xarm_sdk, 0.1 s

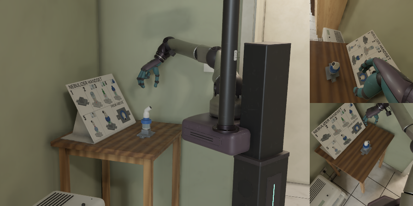R 693 -129 234, 0 2 -100, 32 95 2, 52, tips 15 13 124, 24 80 125, 6 81 126, -10 40 66, -21 39 60. Camera -920 1175 589, 75 -63 -21, -64 -77 1
arm.set_servo_cartesian([693.4, -128.7, 234.2, 179.0, -0.3, 161.6])
arm.set_gripper_position(463)
arm.move_thumb(14.8, 13.2, 124.4)
arm.move_index(23.6, 80.4, 125.5)
arm.move_middle(5.9, 80.7, 125.5)
arm.move_ring(-10.1, 39.9, 66.0)
arm.move_little(-21.4, 38.7, 59.6)

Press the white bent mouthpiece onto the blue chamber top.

finish()
